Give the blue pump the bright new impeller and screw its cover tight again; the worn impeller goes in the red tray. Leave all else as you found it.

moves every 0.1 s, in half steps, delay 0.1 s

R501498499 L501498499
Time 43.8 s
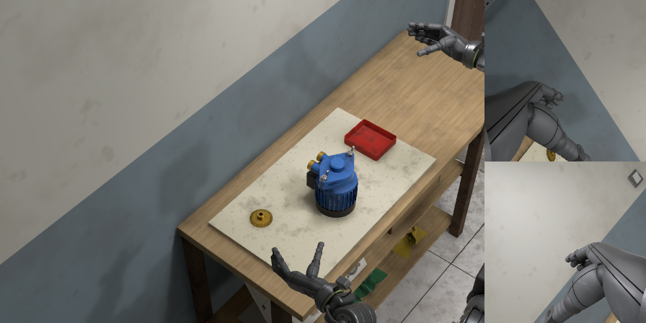C546 R586775608400500494494499600080t513490603i518589604m503590605r489590602l476588586e681831599 L513828500496492600599485503080t513510603i518411604m503411605r489410602l476412586e554874400

R501494499 L501496499
R501484499e500486500 L501484499e500486500
R503470497e500470500 L501470499e500470500
R503452497e499454501 L500452497e500454500
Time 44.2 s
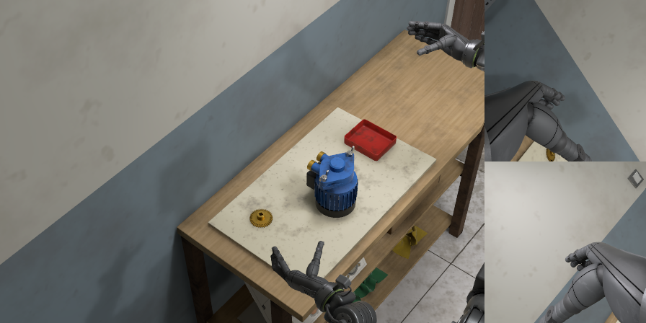C546 R586774608400500494494499600080t513490603i518589604m503590605r489590602l476588586e680831599 L513827500496492600599484503080t513510603i518411604m503411605r489410602l476412586e554874400

R503438497e491446503 L503438497e494444503
R501432499e487442504 L502432496e491440503
R500436497e490444504 L501436499e493442501
R500442497e494446503 L501442499e497444500
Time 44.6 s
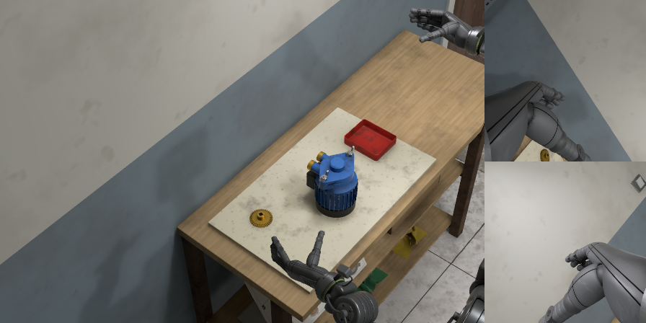C546 R586764608400500494494499600080t513490603i518589604m503590605r489590602l476588586e680822599 L513817500496492600599484503080t513510603i518411604m503411605r489410602l476412586e553865400

R502444496e499446501 L501446499e500446500
R503444497e500446500 L503446497e500448500
R503446497e500448500 L503448497e500448500
R503450497e500450500 L501448499e501450501
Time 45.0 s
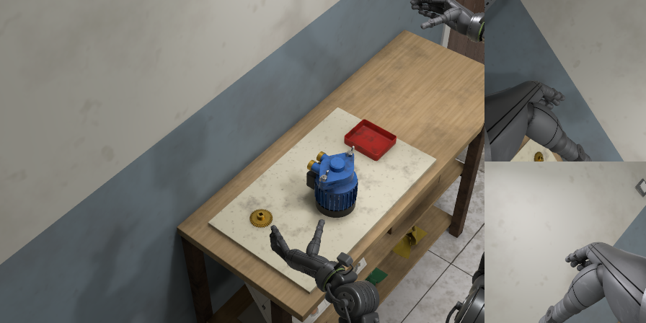C546 R586755608400500494494499600080t513490603i518589604m503590605r489590602l476588586e679813600 L513808500496492600599484503080t513510603i518411604m503411605r489410602l476412586e553856400

R501448499e501448499 L501448499e501448501
R501448499e500448500 L501446499e501448501
R501448499e504446499 L501450499e503448500
R503458497e510450496 L501458499e509452497
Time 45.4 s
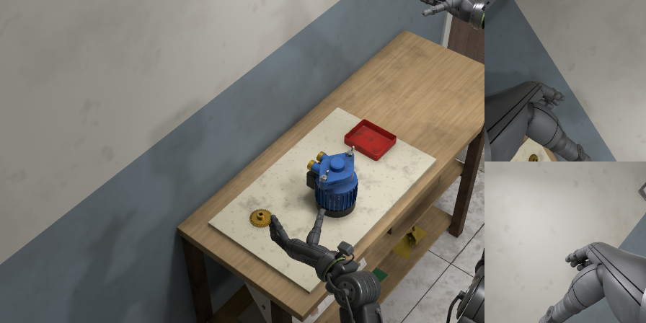C546 R586747608400500494494499600080t513490603i518589604m503590605r489590602l476588586e679805599 L513799500496492600599484503080t513510603i518411604m503411605r489410602l476412586e553847400

R502472496e510464496 L500474497e509468497
Re504484499
hold
R501498499
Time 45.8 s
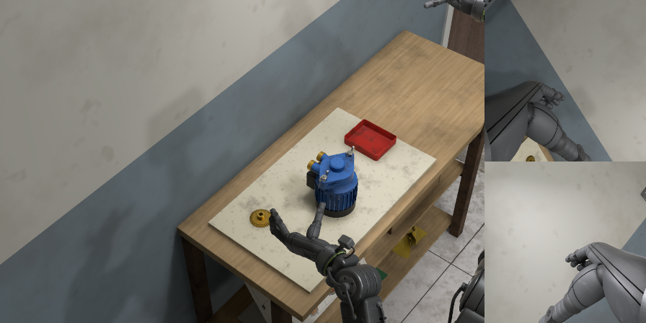C546 R586743608400500494494499600080t513490603i518589604m503590605r489590602l476588586e681798599 L513795500496492600599484503080t513510603i518411604m503411605r489410602l476412586e555841400

hold
hold
hold
B502500500
L503498497 B510499500
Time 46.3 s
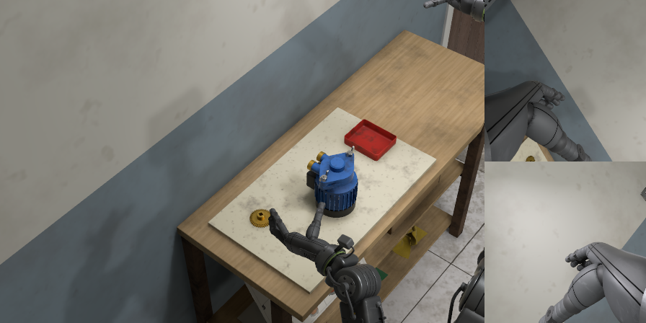C546 R586742608400500494494499600080t513490603i518589604m503590605r489590602l476588586e681798599 L513795500496492600599484503080t513510603i518411604m503411605r489410602l476412586e554841400

B523497500
B536495500
B545495500
B548495500
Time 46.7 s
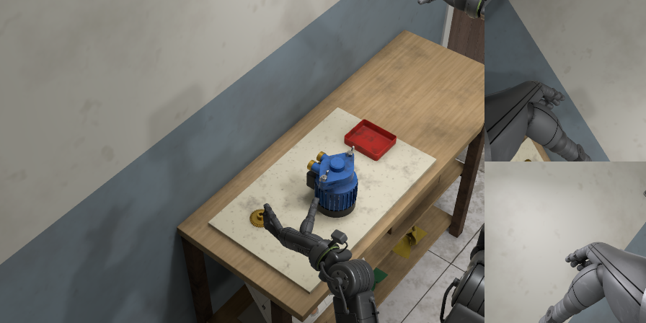C546 R581742612400500494494499600080t513490603i518589604m503590605r489590602l476588586e674798605 L508795504496492600599485503080t513510603i518411604m503411605r489410602l476412586e548841405

B545495500
B535496501
B522497501
hold
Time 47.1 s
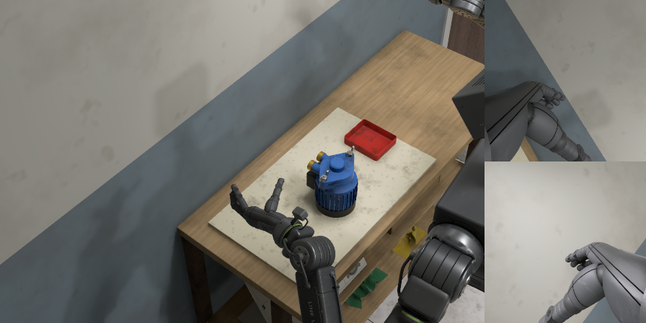C546 R564743627400501494494499600080t513490603i518589604m503590605r489590602l476588586e661798617 L491796518496493600599484503080t513510603i518411604m503411605r489410602l476412586e534841417

L510494490
hold
hold
hold
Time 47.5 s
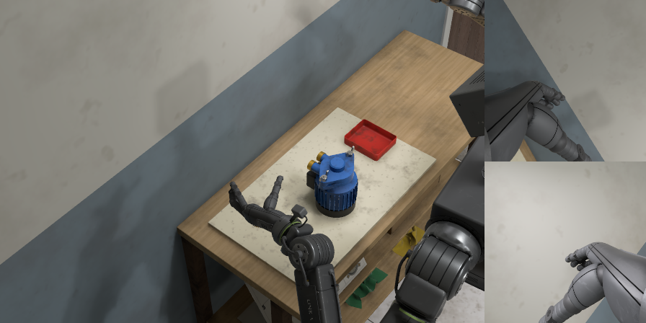C546 R565742626400500494494499600080t513490603i518589604m503590605r489590602l476588586e659798618 L492795518496492600599485503080t513510603i518411604m503411605r489410602l476412586e533841418

hold
hold
hold
hold
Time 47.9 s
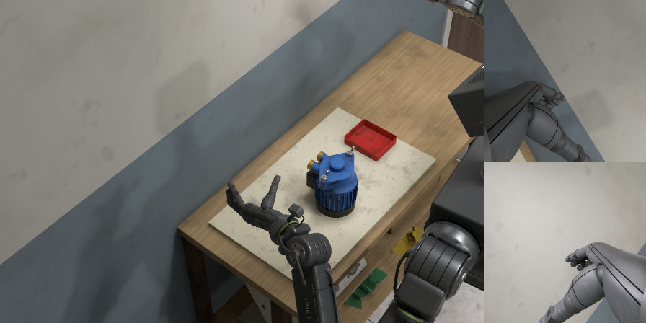C546 R563743628400500494494499600080t513490603i518589604m503590605r489590602l476588586e659798618 L491795519496492600599484503080t513510603i518411604m503411605r489410602l476412586e533841419

hold
Ri501500500r500487501l500496502
Ri502500500m501500500r500463494l502476506
Rm502500500r502447471l505451493
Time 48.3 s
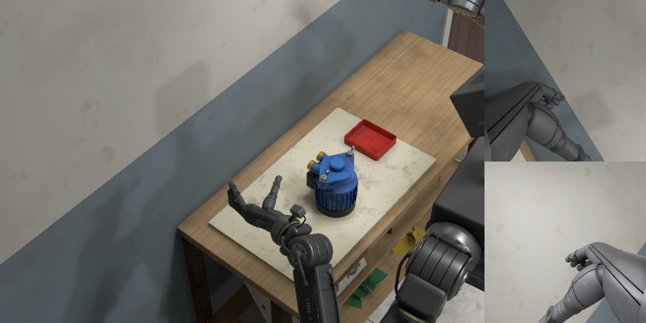C546 R564742627400500494494499600080t513490603i518589604m503590605r489588603l476587586e659798618 L491795519496492600599485503080t513510603i518411604m503411605r489410602l476412586e533841419

Rr502457456l506449470
Rr502481462l504469460
Rr501496481l501492470
hold
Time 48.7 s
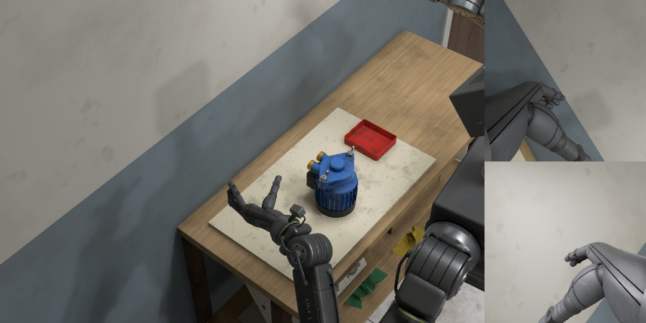C546 R564742627400500494494499600080t513490603i520589604m505590605r491534564l482532564e659798618 L491795519496492600599485503080t513510603i518411604m503411605r489410602l476412586e533841419

Rr500500498
Rr500500497l501500498 Lm500503500
Li498500500m500520498r500513501l500504502
Li496500500m501543483r500537494l502524506
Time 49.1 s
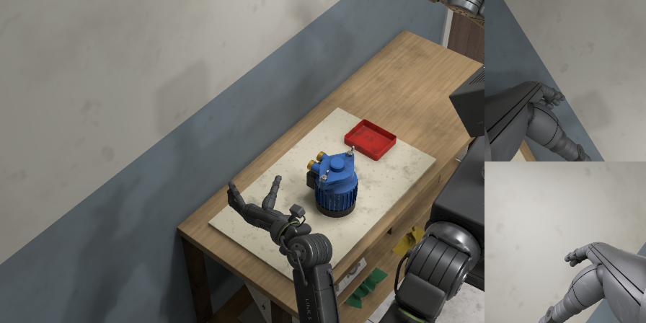C546 R564742627400500494494499600080t513489603i520589604m505590605r492534557l482533551e659798618 L491795519496492600599484503080t513510603i518411604m503412605r489410602l476412586e533841419

Rr500500499 Li495500500m502548463r502553471l505549493
Lm501531462r502542456l506551470
Lm501512476r502521463l504531460
Ll501508469
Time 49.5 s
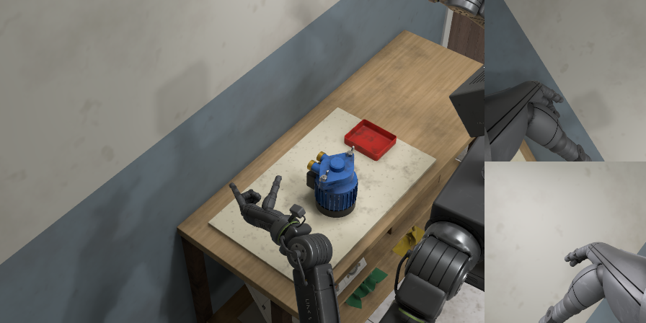C546 R564742627400500494494499600080t513489603i520589604m505590605r492534556l482533550e659798618 L491795519496492600599484503061t513510603i513412604m505462569r491465569l482466572e533841419

Lm500501495l500499488
R500500497t500502501i500496501m500498500 Lr500500498l500499497
R497514494506492495500t500507501i500490501m500493500 Lr500499496l501500499
R492532488514484489500t500511501i500486501m500488500 Lr500500498
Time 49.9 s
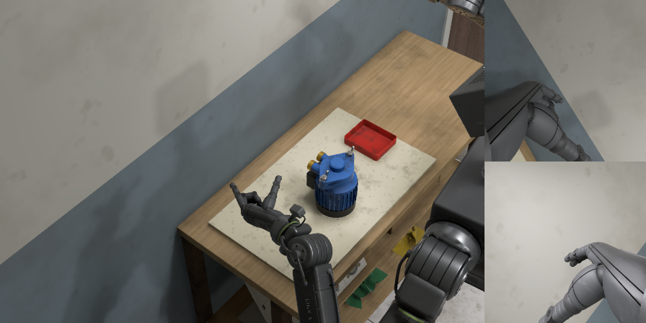C546 R564743627400500494494499600080t513490604i520587605m505589605r492534556l482533550e659798618 L491795519496492600599484503060t513511603i513413604m505463563r491467559l482467551e533841419

R485558481526470478500t500512501i500488500m500488500 Lr500500498
R480580475536460471500t500512500i500489500m500488500e553506478 Lr500500499
R473596471542452466500t500512500i500489500m500488500e536518483
R470602468543448464500t500512500i500488500m500488500e517518489
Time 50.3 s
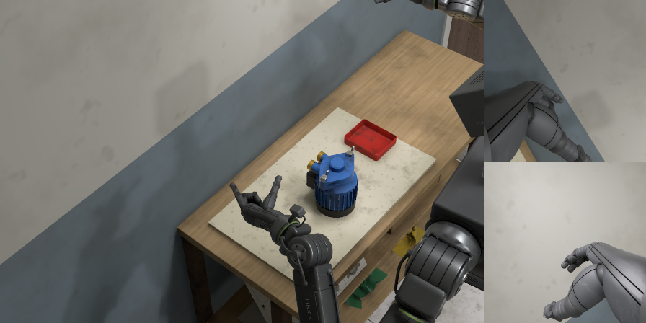C546 R561753624403515478476486596055t513504605i520571605m505574605r492534556l482533550e666798615 L491795519496492600599485503060t513511603i513413604m505463562r491466556l482467550e533841419

R467604468545448463500t500512500i500489500m500488500e516502493
R467604468546448465500t500511500i500489500m500488500
R468604467546448465500t500510500i500494500m500489500
R468604467546448465500t500505500i500495500m500495500
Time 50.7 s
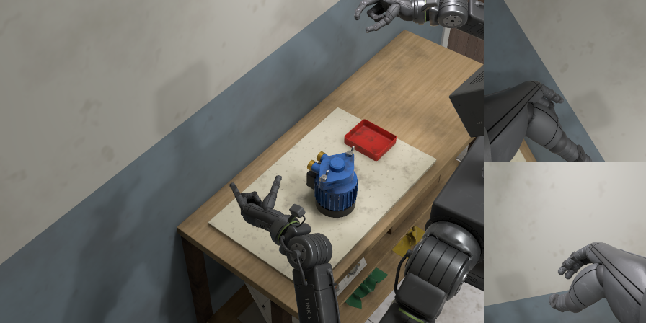C546 R555772618419542459446472579027t513518605i520557606m505559605r492534556l482533550e669799614 L491795519496492600599484503060t513511603i513413604m505463562r491466556l482467550e533841419

R469604464546446462500t500504500m500497500
R464604462546446462500t500502499i500497499m500498499
R464606459548446460500t501511497i500494498m500494498r500500498l500500499
R464606459548446463500t500501500i500499500m500499500r500500499l500500501
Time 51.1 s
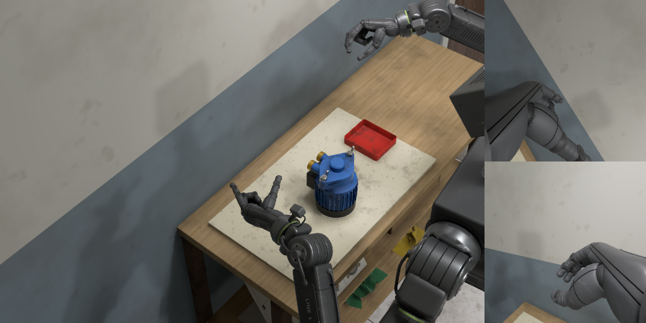C546 R551790613444568452420469551018t513523604i520553605m505554605r492534556l482533550e660805617 L491795519496492600599484503060t513511603i513413604m505463562r491466556l482467550e533841419

R466606458548446463500t500507498i500498499m500497499l500500499
R466604458548446463500t499496501i500503501m500503501r500500501l500500501e409524509
R464606457546446462500e416500510
R463606458548448463500m500502501e423478512
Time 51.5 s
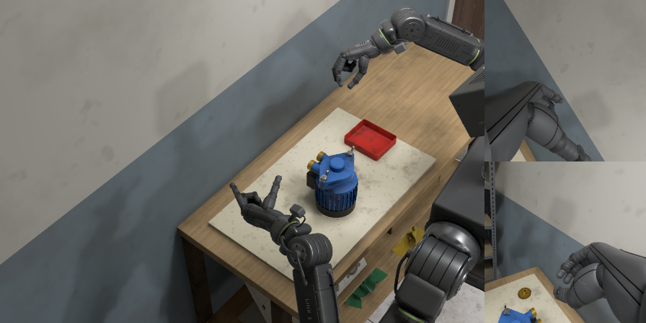C546 R545809606474588461403479516012t513527603i520552605m505553605r492534555l482533550e646812619 L491795519495492600599484503060t513511603i513413604m505463562r491466556l482467550e533841419

R466608458548448463500t500498501e425468511
R466608458548448463500e419466508
R467608459545448463500e412464503
R467606459545450463500e407466497
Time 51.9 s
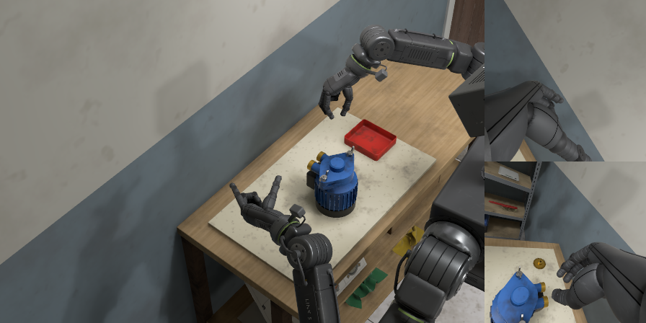C546 R540827600504598483402501483017t512524605i520554605m505554605r492534556l482533550e633808620 L491795519495492600599484503060t513511603i513413604m505463562r491466556l482467550e533841419

R474592464539458469500e414466493
R481572471532466475500e432470492
R491544481520478486500e456476494
R496522490e477490497
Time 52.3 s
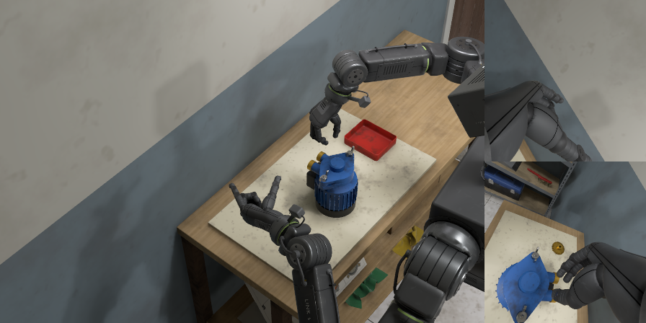C546 R536842596522597507410523462017t512524605i520554605m505554605r492534556l482533550e619802620 L491795519495492600599484503060t513511603i513413604m505463562r491466556l482467550e533841418

hold
L503498500
hold
hold
hold
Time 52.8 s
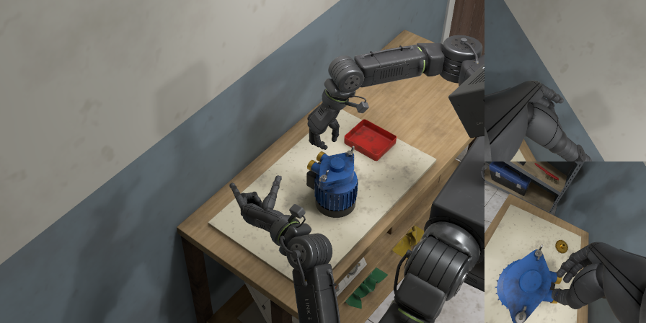C546 R535844595523597511412526460017t512524605i520554605m505554605r492534556l482533550e617801619 L491795519496492600599484503060t513511603i513413604m505463562r491466556l482467550e533841418

hold
R504498499
hold
R504498499
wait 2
R499500490500512500500e494490500
R498502480500526500500e492480500
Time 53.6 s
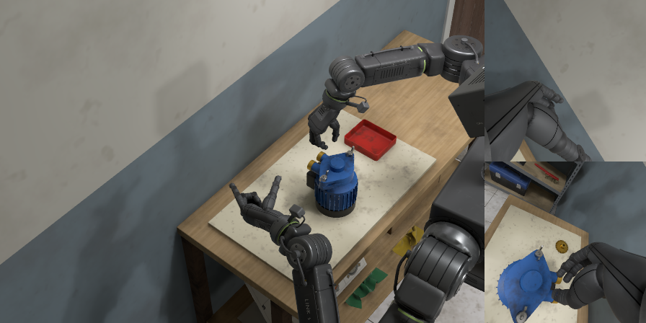C546 R536844595523597510412526461017t512524605i520554605m505554605r492534556l482533550e617801619 L491795519496492600599484503060t513511603i513413604m505463562r491466556l482467550e533841418

R493504466500544500500e486468500
R491506456500558500500e477468497
R490508452500568500500e469468493
R490510452500572500500e463470490
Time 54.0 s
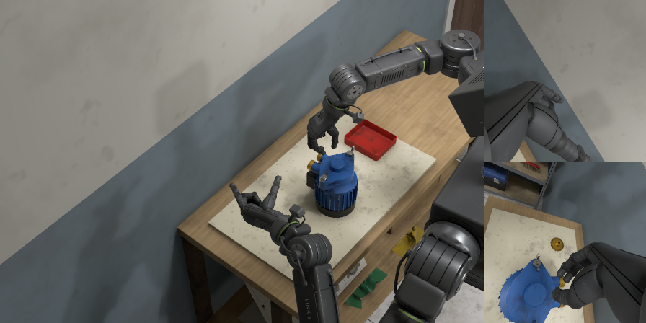C546 R534845589526597504405526484017t512524605i520554605m505554605r492534556l482533550e615797619 L491795519496492600599484503060t513511603i513413604m505463562r491466556l482467550e533841418

R491514453500572500500e459464489
R493518460500570500500e459462486
R497524470500556500500e462470486
R499526482500540500500e475482491
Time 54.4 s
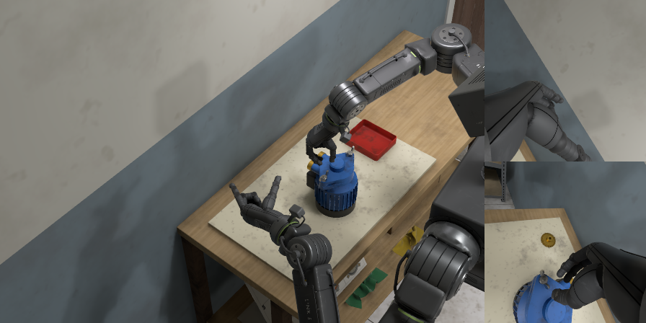C546 R533847582526596494406527523017t512524605i520554605m505554605r492534556l482533550e609791618 L491795519496492600599484503060t513511603i513413604m505463562r491466556l482467550e533841418

R500520492500522500500e482492492
hold
hold
hold
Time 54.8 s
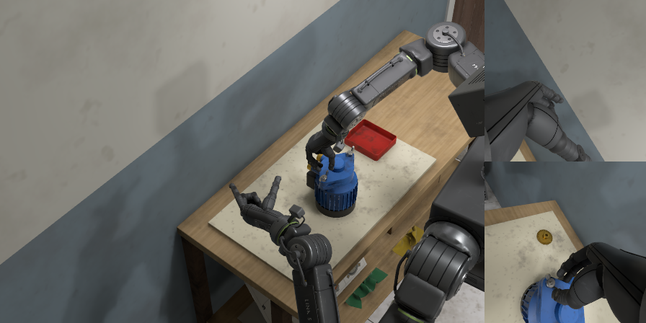C546 R532851580525596491410527535017t512524605i520554605m505554605r492534556l482533550e606789616 L491795519496492600599484503060t513511603i513413604m505463562r491466556l482467550e533841418

hold
R501514501
R501528501500500503500
R501540501
R501540499499496501500
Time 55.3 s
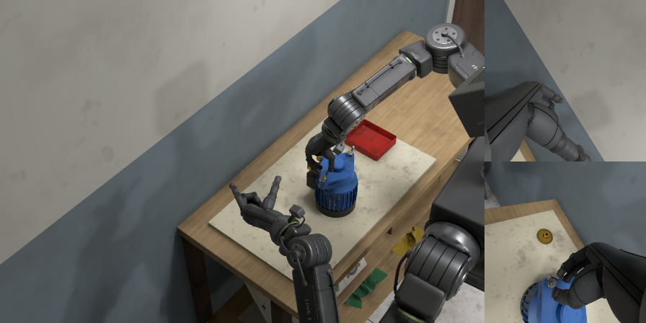C546 R532853580525596491410526535017t512524605i520554605m505554605r492534556l482533550e606790616 L491795518496492600599484503060t513511603i513413604m505463562r491466556l482467550e533841418

R501528499500474500500
R500514497500448500500
R500504497500428500500e510498505
R500500497499420501500
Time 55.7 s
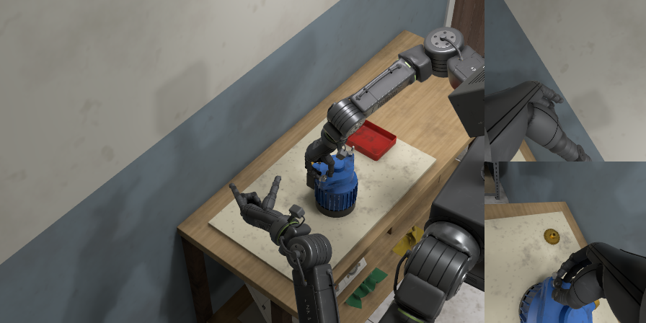C546 R532858580526596495405526519017t512524605i520554605m505554605r492534556l482533550e606793617 L491795519496492600599484503060t513511603i513413604m505463562r491466556l482467550e533841418

R500498497499416501500
R502498496499416501500
R502498496501416501500
R502500496501414501500
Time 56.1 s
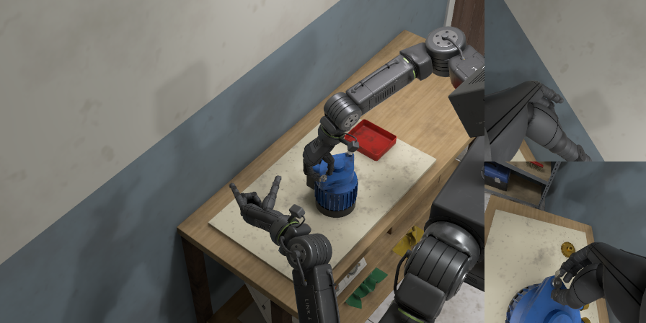C546 R532858580525597507407526474018t513524605i520554605m505554605r492534556l482533550e607793617 L491795519496492600599484503060t513511603i513413604m505463562r491466556l482467550e533841418

R502498493500402500500t499501500e482508492
R502498493500388500500
R504498493500376500500t499502499i501499500
R504500493499370501500
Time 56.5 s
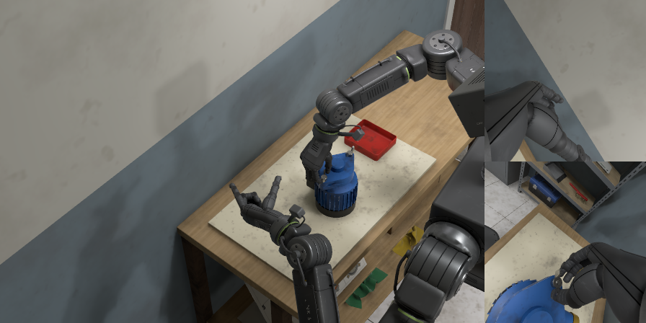C546 R531858580518596520436527428018t513524605i520555606m505554605r492534556l482533550e605794616 L491795519496492600599484503060t513511603i513413604m505463562r491466556l482467550e533841418

R507500493499370501500t498502499e453506476
R507500493499370501500e443472471
R509498495500370500500e436440464 Le499500501
R509498497500376500500i500499499e433426458
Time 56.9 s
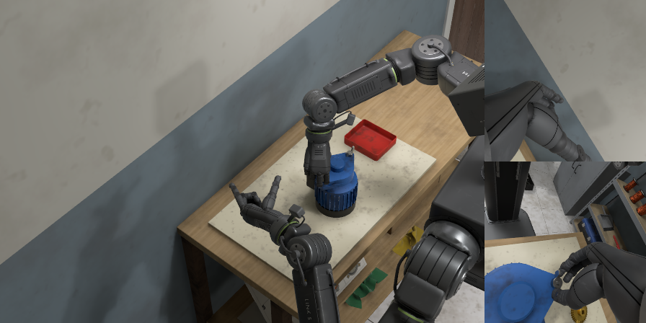C546 R531858579500597526501526403017t512524604i520554606m505554605r492534556l482533550e598795613 L491795519495492600599484503060t513511603i513413604m505463562r491466556l482467550e533841418

R506496500500410500500e453446467
hold
hold
hold
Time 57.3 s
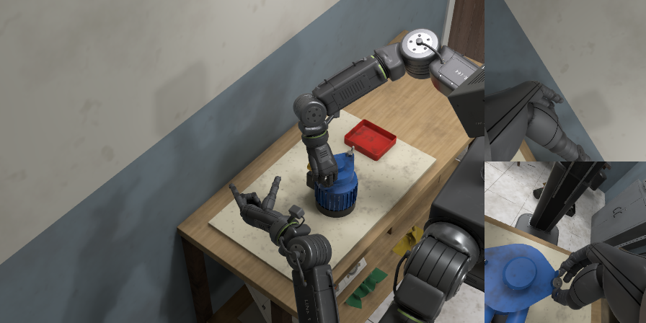C546 R532858579488597523546526415017t513524604i520554605m505554605r492534556l482533550e590786608 L491795518496492600599484503060t513511603i513413604m505463562r491466556l482467550e533841418

Ri499499500
hold
hold
R500478500500542500500e510476505
R500462500494580500500e529468516
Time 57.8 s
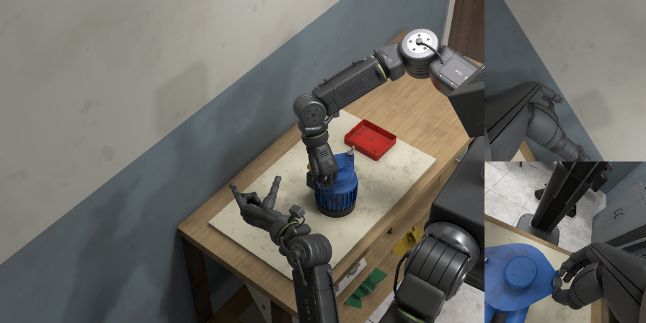C546 R532858579488597523546526415017t513525604i520554605m505554605r492534556l482533550e590786607 L491795518496492600599484503060t513511603i513413604m505463562r491466556l482467550e533841418

R501458499468590495500e549496531
R504472496435574495500t501500500e560542540
R507484496410556497500i500501500e565582540
R507492499404546500500e564596533
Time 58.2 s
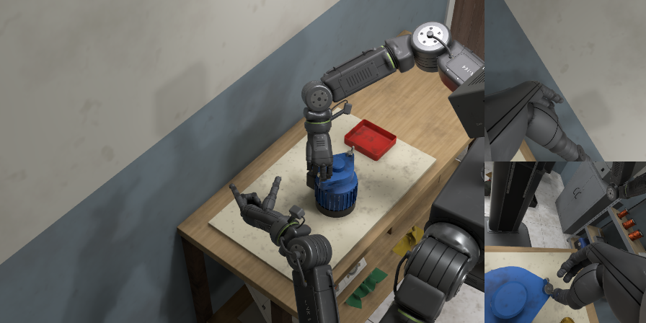C546 R532852577498600505503505400015t512525604i519553605m505554605r492534556l482533550e597784612 L491795518496492600599484503060t513511603i513413604m505463562r491466556l482467550e533841418

R506496500428532502500t500499500
hold
hold
hold
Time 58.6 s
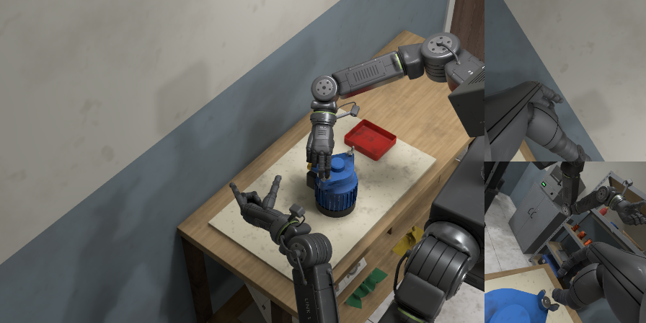C546 R532851576495595469486468406017t512525604i519554605m505554605r492534556l482533550e605796616 L491795519496492600599485503060t513511603i513413604m505463562r491466556l482467550e533841418

hold
hold
Rt504502501i501503501m500501500
Rt523512498i502520501m500510503r500500504l500500501
Rt539527487i503544493m500537503r499506527l500500512
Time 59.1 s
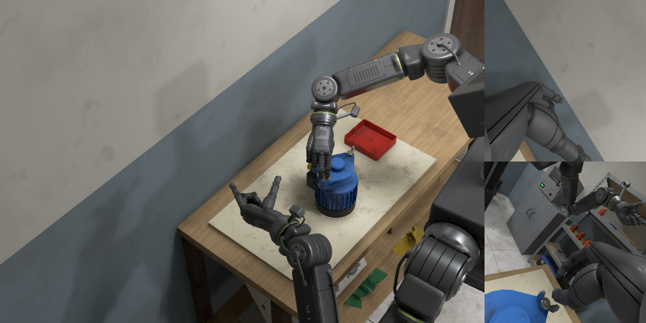C546 R532851576495595468486468406017t513525604i520555605m505554605r492534556l482533550e605797616 L491795519496492600599484503060t513511603i513413604m505463562r491466556l482467550e533841419

Rt539541473i502553483m499561490r495540545l494518533
Rt520548464i501546476m498559482r494577530l484554531
Rt499540468i500525482r495579504l483568510
Rt490525480i500511491l489551493
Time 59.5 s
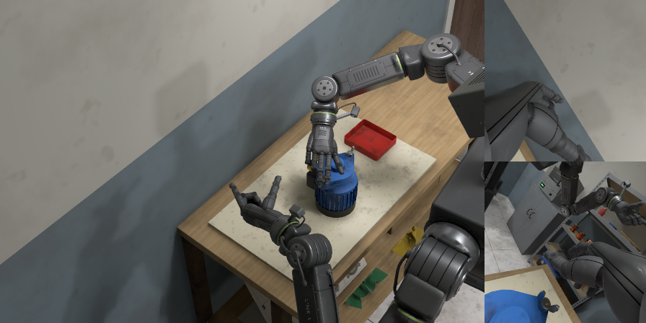C546 R532851576495595468486468406034t558562582i522608593m505610601r489566601l478548583e605797616 L491795519496492600599484503060t513511603i513413604m505463562r491466556l482467550e533841419

Rt493509493i499500501m500502497l496521489
Rt497496503i495483515m500481511r500497502l500503497
Rt494482510i492456524m500440511r502463514l502483509
Rt485470511i493433519m501419484r504427498l509452507
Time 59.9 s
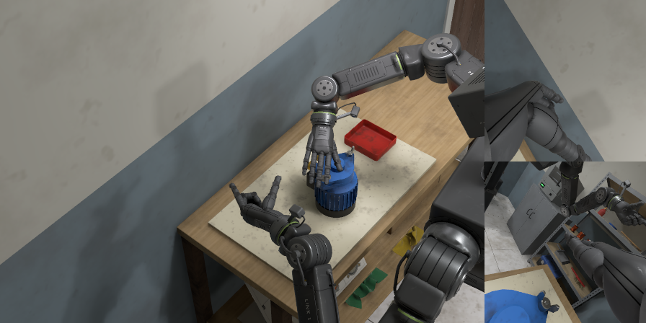C546 R532851576495595468486468406020t550585564i521615588m504620594r486616588l466598576e605797616 L491795519496492600599484503060t513511603i513413604m505463562r491466556l482467550e533841419

Rt475462502i497439508m501435464r506426468l514438483
Rt476467495i500461499m502468460r505454455l511452466
Rt483480495l508480467
Rt491491498i500494498
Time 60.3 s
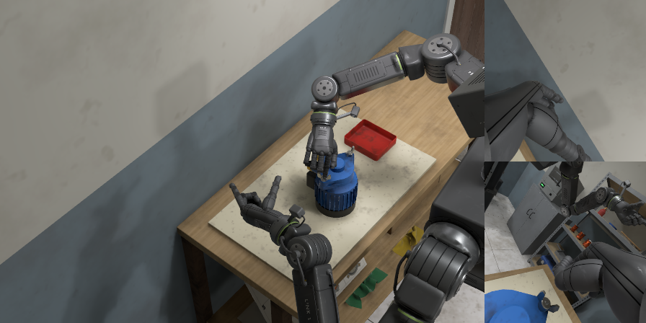C546 R532851576495595468486468406000t528548572i514546606m505538571r491535568l478535567e605797616 L491795519496492600599484503060t513511603i513413604m505463562r491466556l482467550e533841419

Rt496498498l501500495
R501506499t498498498m500500499
R501520499t499499499
R501532499t499499499i500501500
